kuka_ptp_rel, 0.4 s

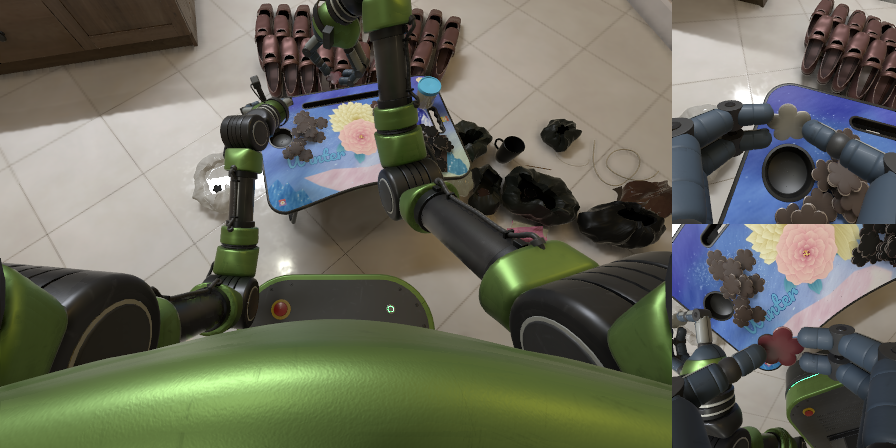R joints -17 42 97 32 -108 148, 616 -1 518, 0 0 -100, -39 -92 0, 24, tips 0 -22 129, 12 19 131, -12 19 131. L joints -5 6 109 19 -54 96, 675 194 371, 74 33 -59, 41 -91 0, 22, tips 0 23 129, 12 -16 131, -12 -17 131. Torso joints 20. Camera 89 0 1000, 36 0 -93, 0 -100 0

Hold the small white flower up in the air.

R: PTP_REL {A1 -0.76, A2 5.33, A3 -2.44, A4 -1.35, A5 -1.30, A6 2.94}
R: GRIP(9.2)
L: PTP_REL {A1 0.02, A2 1.28, A3 -4.77, A4 -6.64, A5 15.28, A6 -5.82}
L: GRIP(7.2)
